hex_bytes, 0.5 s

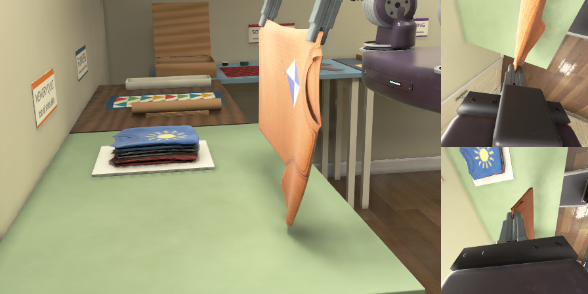R 106 78 1338, -34 94 -2, 93 34 11, 4. L 154 76 907, -33 94 -8, 94 34 10, 4. Base. Camera 456, -1 27 96, 100 3 0

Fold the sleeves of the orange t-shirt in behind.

7FB75D8A27F57FD801FFF7F776B895800800800FA4800800800
